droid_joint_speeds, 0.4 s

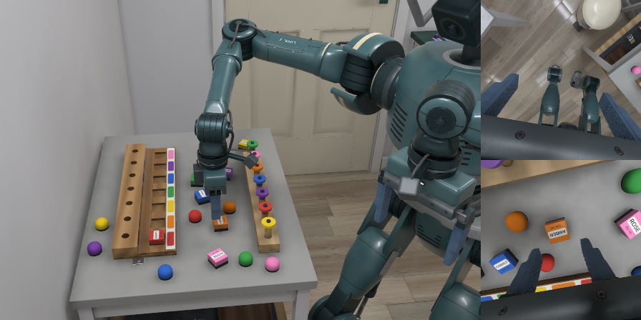R joints 105 69 -121 113 -92 72 75, 401 -333 68, 1 1 -100, 54 84 1, 53. L joints 119 42 -93 109 -64 98 -111, 388 150 308, 0 0 -100, 0 -100 0, 110. Torso joints 369. Base. Camera 953 425 819, -53 -64 -55, -77 64 0

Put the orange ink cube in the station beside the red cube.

[-0.06, 0.03, -0.02, 0.06, -0.07, -0.06, 0.05, 0.52, 0.00, 0.00, 0.00, 0.00, 0.00, 0.00, 0.00, 0.00, 0.000, 0.000, 0.000, 0.000]
